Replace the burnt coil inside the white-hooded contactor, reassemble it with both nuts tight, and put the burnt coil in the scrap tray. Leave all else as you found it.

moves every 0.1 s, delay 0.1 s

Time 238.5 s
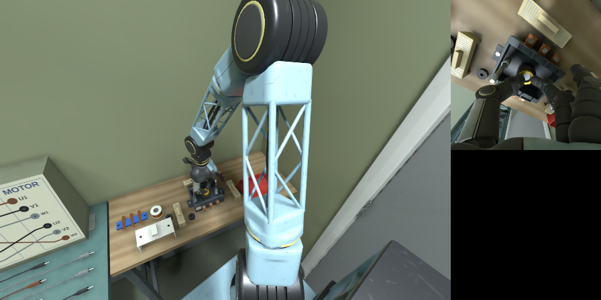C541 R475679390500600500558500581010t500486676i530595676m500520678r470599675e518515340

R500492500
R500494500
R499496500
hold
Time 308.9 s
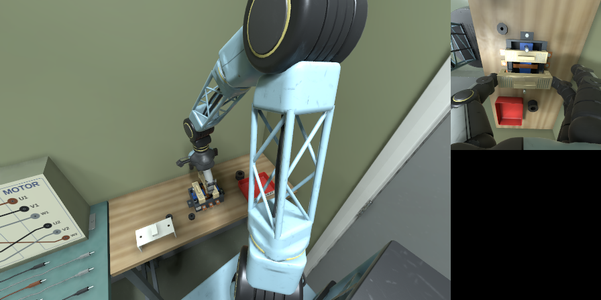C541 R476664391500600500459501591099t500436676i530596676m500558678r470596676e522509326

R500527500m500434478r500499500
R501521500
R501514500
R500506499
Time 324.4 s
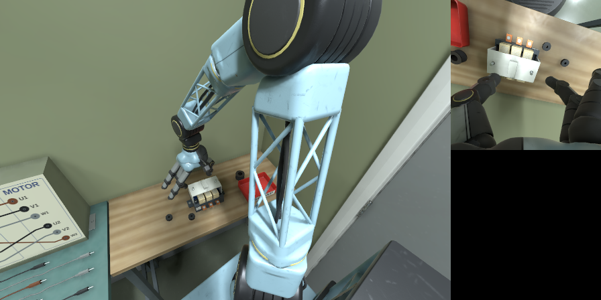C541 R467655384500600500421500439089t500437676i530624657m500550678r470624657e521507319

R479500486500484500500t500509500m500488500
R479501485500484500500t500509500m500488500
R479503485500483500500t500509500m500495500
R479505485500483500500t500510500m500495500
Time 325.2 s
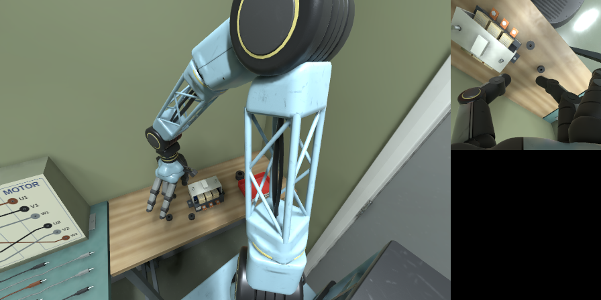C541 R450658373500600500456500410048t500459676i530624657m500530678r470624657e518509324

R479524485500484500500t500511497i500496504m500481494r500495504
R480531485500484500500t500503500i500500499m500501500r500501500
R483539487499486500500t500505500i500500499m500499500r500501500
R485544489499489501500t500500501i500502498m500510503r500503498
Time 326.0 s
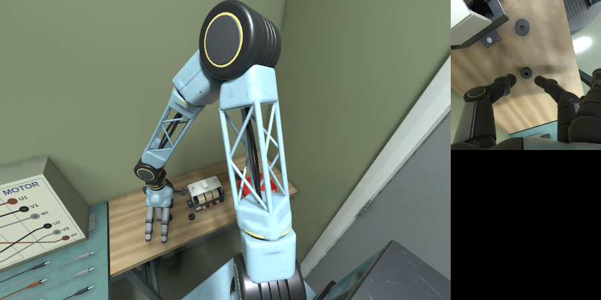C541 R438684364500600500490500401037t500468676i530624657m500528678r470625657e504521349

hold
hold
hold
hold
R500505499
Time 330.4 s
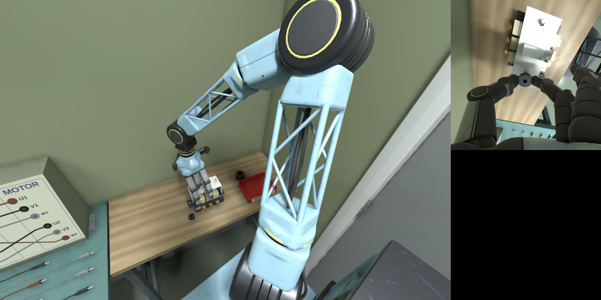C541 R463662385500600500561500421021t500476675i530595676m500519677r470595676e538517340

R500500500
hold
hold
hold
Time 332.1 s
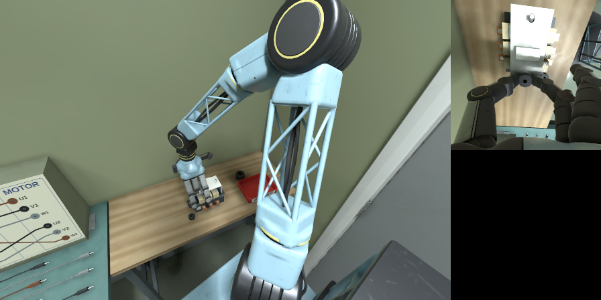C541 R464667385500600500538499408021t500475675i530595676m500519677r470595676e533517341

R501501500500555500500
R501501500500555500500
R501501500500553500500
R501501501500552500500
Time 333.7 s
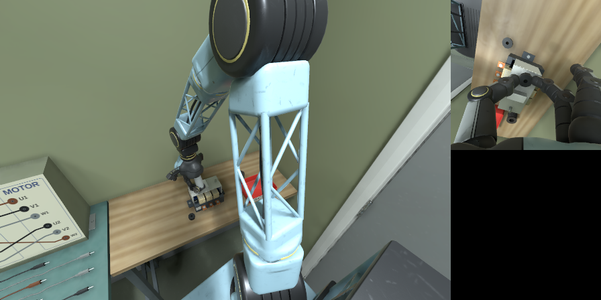C541 R463667385498600500436499577021t500476675i530595676m500520677r470595676e510510325

R502501499499548500500m500464482
R502501499500548500500
R502501499500548500500
R502501499499546500500
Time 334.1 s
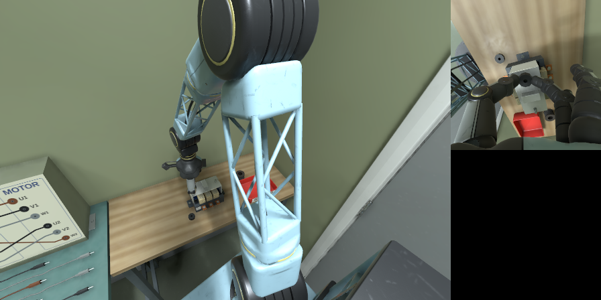C541 R464667385499600501497499600021t500476675i530595676m500520677r470595676e506509323

R502501499499540500500
R501501499499532500500
R501501499499522500500
R501501499500513500500
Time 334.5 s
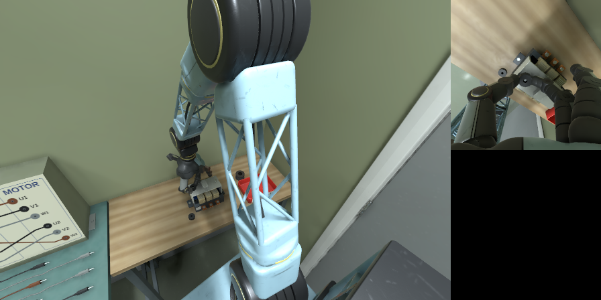C541 R464667385499600501551500586021t500476675i530595676m500520677r470595676e503509321

Rt500522492m500465483
hold
R501501499499500500500
Rt500521491m500466483
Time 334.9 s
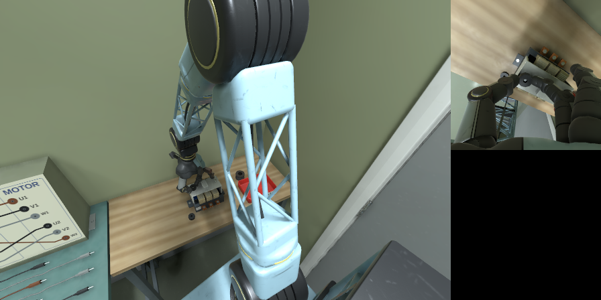C541 R464667385499600501561499579021t500475675i530595676m500520677r470595676e503509321

Rt500518493m500471487
Rt500508498m500487496
Rt500499500m500500501
R501501498500499500500m500501500
hold
R500501499500495500500t500499500m500500499
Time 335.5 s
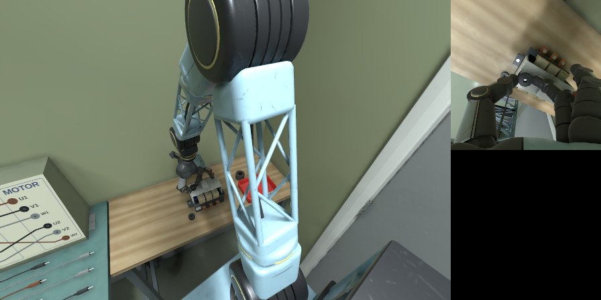C541 R464667385499600501561500580025t500474675i530595676m500522678r470595676e503509321

R500500500499490500500t500498500m500501500
R500500500500477499500t500494500i500507497m500506500r500507497
R500500500500464499500t500494500i500518490m500508500r500516491e508500506
R500500500500456500500t500496500i500520488m500506500r500517490
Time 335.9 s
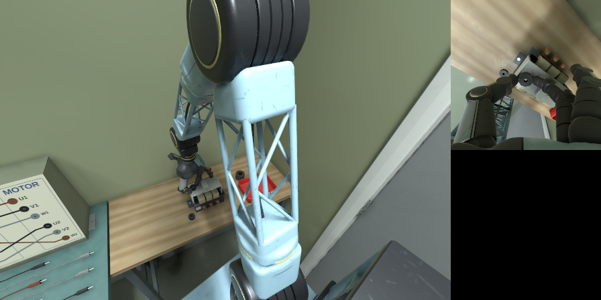C541 R464667384499600500548500588030t500472676i530596676m500524678r470596676e503509321

R501500501500453500500t500499500i500518488m500502500r500516490
R500500500500452500500i500513490r500513490
R500499499500452500500i500509493r500511491
R500499500500452500500r500508494
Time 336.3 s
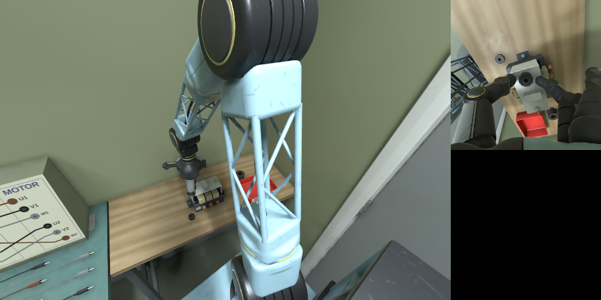C541 R464667385500600500485500599039t500468676i530619662m500530678r470616664e507509324

R501499500500452500500i500503498
R500499500500452500500i500501499
R500498500500452500500
R500498501501452500500
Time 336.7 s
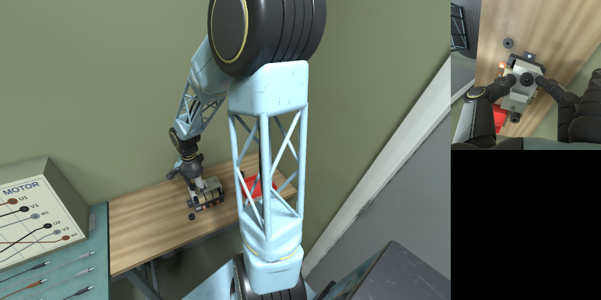C541 R464667384500600500427500568038t500468676i530624657m500530678r470625657e510510325

R500497500501452500500
R500498500500452500500
R501499500500452500500
R500500500500452500500e513503509
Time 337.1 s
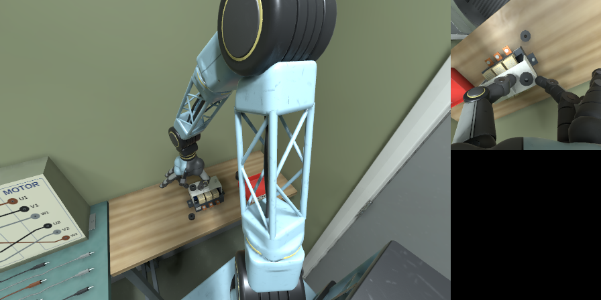C541 R464666385500600500400500507038t500468676i530624657m500530678r470624657e514510327

R500500500500451500500
R500500500500450500500
R500500501500450500500
R500500500501450500500
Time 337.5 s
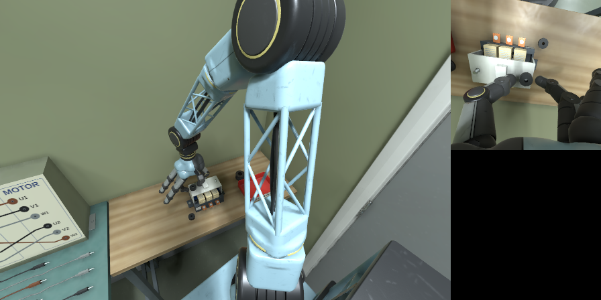C541 R464666384500600499418499442038t500468676i530624657m500530678r470624657e519511330

R500501500501449500500
R500502499500448500500
R500502500500447500500
R500502500500446500500e522509517
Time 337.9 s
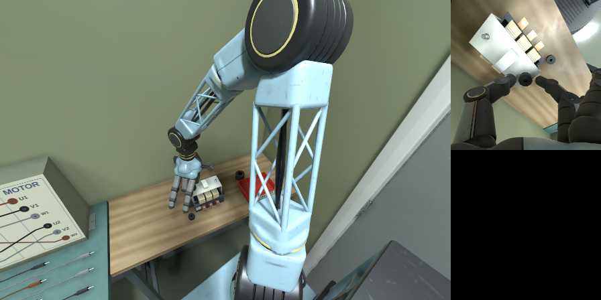C541 R464666385500600500476500403038t500468676i530624657m500530678r470624657e524513334

R500501500501450500500
R500500500501458500500
R500500500500469500500
R500500499500480500500
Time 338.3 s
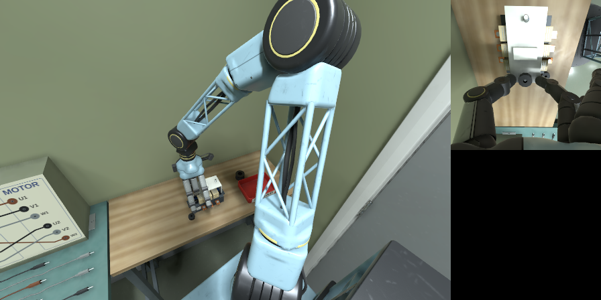C541 R464666385500600500544500410038t500468676i530624657m500530678r470624657e532516340

R500500500500489500500
hold
hold
hold
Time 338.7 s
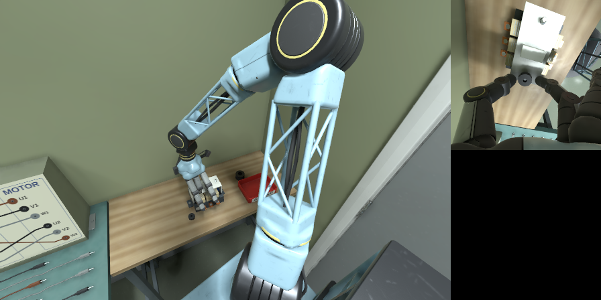C541 R464666385500600500561500421038t500468676i530624657m500530678r470624657e535517342

R500500500499500499500t500502500m500497500
R499500500498501499500t500504500m500495500
R499501501t500504500m500495500
Rt500504500m500495500
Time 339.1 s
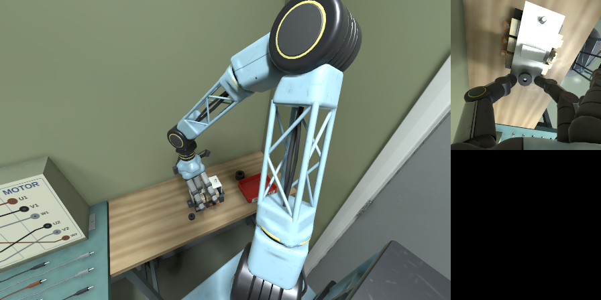C541 R464666385501600499560498420033t500470676i530624657m500526678r470624657e535518343

R500500500t500504500m500495500
R500499500500503500500t500504500
R500500500500514500500t500506498i500499501m500490496
R500500500500528500500t500520492i500494505m500468485r500496503
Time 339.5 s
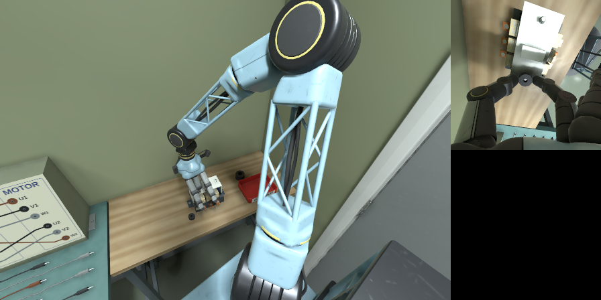C541 R464666385501600498558498418026t500473676i530624657m500523678r470624657e535518343

R500500500500542500500t500532484i500493506m500452471r500493506
R500499500500550500500t500533483i500492506m500452470r500493506
R500499501500554500500t500533484i500492506m500452471r500492506
R500499501500554500500t500532485i500492506r500492506
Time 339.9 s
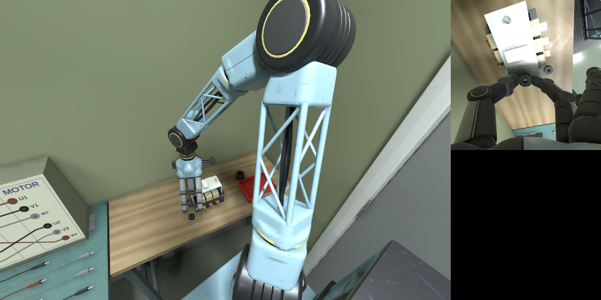C541 R464667385500600498502498400021t500476674i530616663m500520677r470618663e529515339

R500498500500553500500i500492505r500492506
R500498500500552500500i500492505m500453472r500492505
R500498500500552500500t500531486i500492505r500492505
R501498500500551500500i500492505
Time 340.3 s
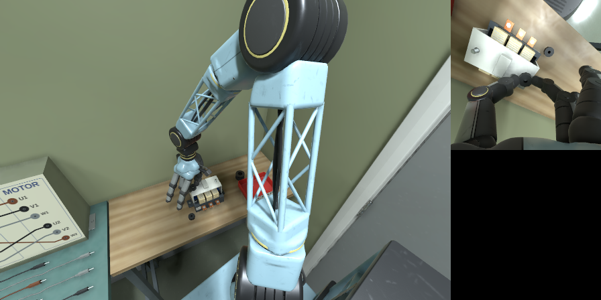C541 R464667385499600498434498425021t500476674i530607670m500520677r470607670e521512333

R501498500500550500500i500492505r500494503
R501498500500549500500
R501499500500549500500t500529486i500496502m500454473r500496502
R500498500500548500500t500529487i500499500m500455474r500495502
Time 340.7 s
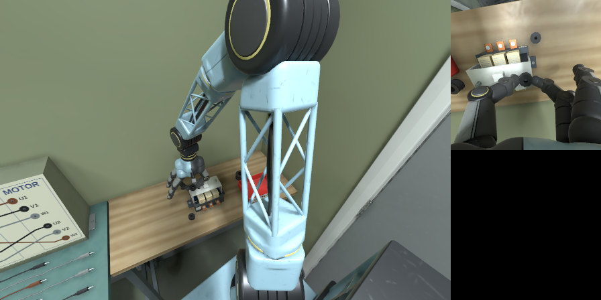C541 R464667385498600500401498485021t500476674i530599675m500521677r470601674e516510329

R500498500499548500500t500528487
R501499500499547500500i500499500m500456475r500496502
R501499500499547499500i500497501r500497501
R501498500500547499500e493499495
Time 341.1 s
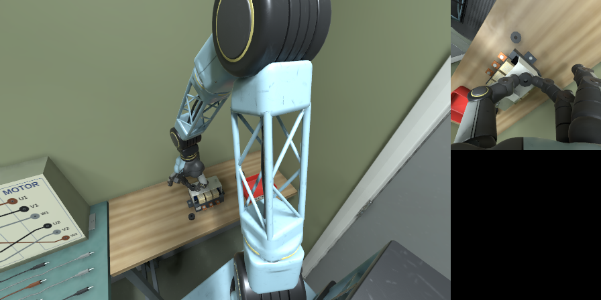C541 R464667385498600501413498550021t500476674i530597675m500521677r470596676e511510326

R500498500500547500500
R501498500500546500500
R500499500500546500500
R500499500500546500500
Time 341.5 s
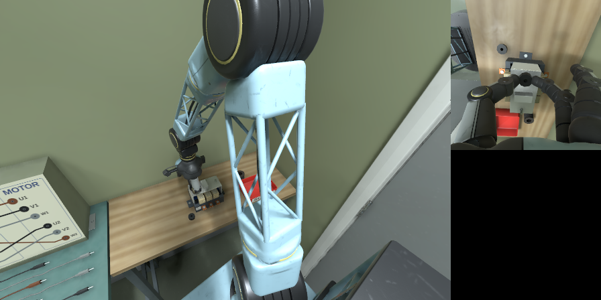C541 R464667385499600501461498592021t500476675i530595676m500520677r470594676e508509324

R500498500500546500500
R500499500499546500500
R500499500499544500500
R500498500500539500500
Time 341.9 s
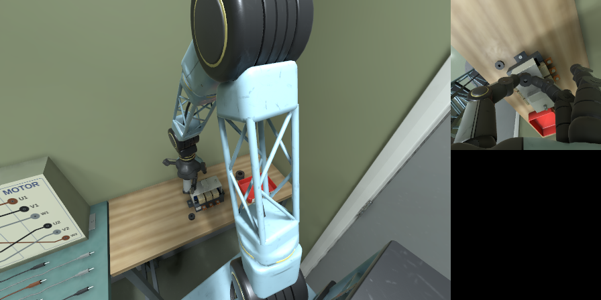C541 R464667385500600501525499597021t500476675i530595676m500520677r470594676e505509322

R500498500500530500500
R500498500500520500500
R500498500500511500500
R500498500500505500500
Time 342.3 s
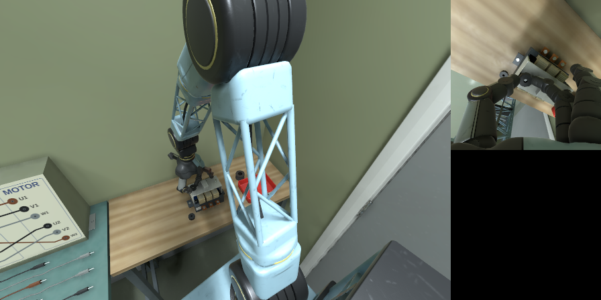C541 R464667385501600501559498581021t500476675i530595676m500520677r470594676e502509321

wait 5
R500497500
R500496500
hold
hold
Rt500516494m500474489
Rt500501499m500497499
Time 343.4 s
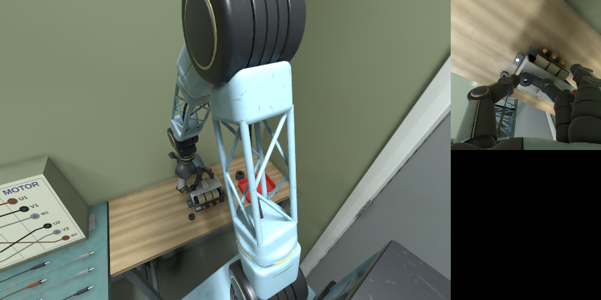C541 R464667385501600501561498579021t500476675i530595676m500521677r470594676e502509321

R500497500500499500500t500499500m500501500
R500498500500498500500
R500499500500495500500t500500499
R500500500500489500500t500499500m500500499
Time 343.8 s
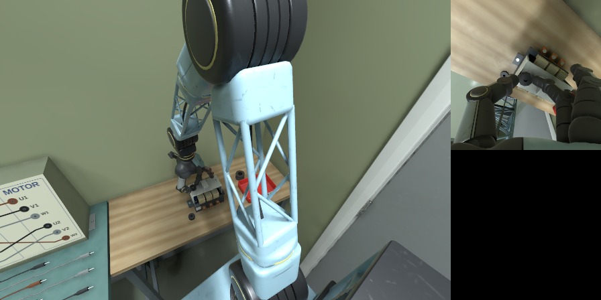C541 R464666385501600501559498580026t500474675i530595676m500523678r470594676e502509320

R501500499500475500500t500496500m500503500
R501500499500461500500t500494501i500514492m500507500r500514493
R500500500500454500500i500517491r500517491
R500500500500453500500t500497501i500517490r500520488
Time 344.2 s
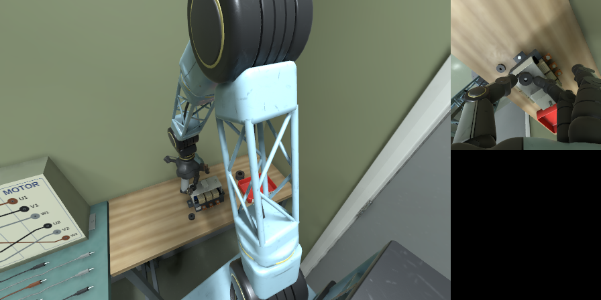C541 R464666385500600502524498597034t500470675i530601673m500527678r470601673e504509321

R500500500500453500500i500515490r500518488
R501500499500453500500i500513490e511501506
R501500500500453500500i500510492r500508493
R501499500500453500500
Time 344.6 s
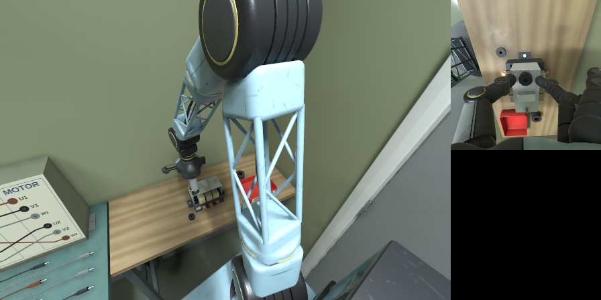C541 R464666385499600502459498591039t500468676i530621660m500530678r470621660e507509322

R500498500500453500500
R500498500500454500500r500502499
R500498500500454500500i500501499
R500497500500453500500
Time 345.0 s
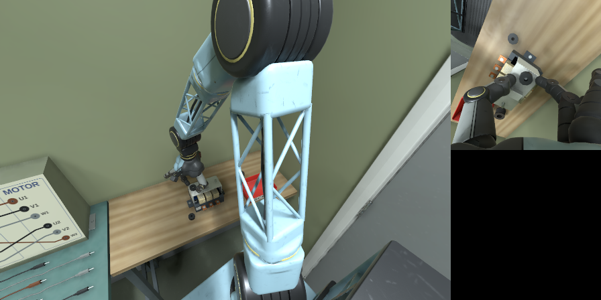C541 R464666385498600501412498548039t500468676i530624658m500530678r470625657e511509324

R500498500500453500500
R500499501500453500500
R500500501500453500500
R500500500500452500500
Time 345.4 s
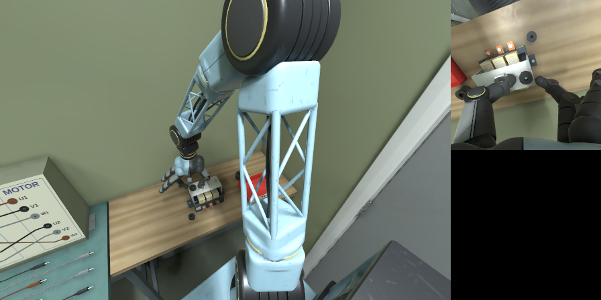C541 R464665385498600499401498484039t500468676i530625657m500530678r470625657e514510326

R500500500501451500500e513503510
R500500500501450500500
R500500500500450500500
R499502500500449500500
